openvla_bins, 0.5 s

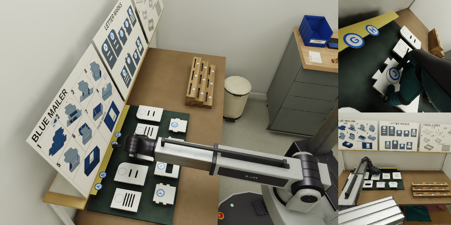R -158 188 1307, -3 68 73, 14 -72 68, 23, tips 17 19 106, 16 77 106, 7 36 87, -8 32 78, -18 32 70. Base. Camera 1139, 3 -67 -75

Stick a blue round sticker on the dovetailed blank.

129 128 130 131 128 128 63 128 128 128 128 128 127 128 128 128 128 128 128 128 128 128 128 128 128
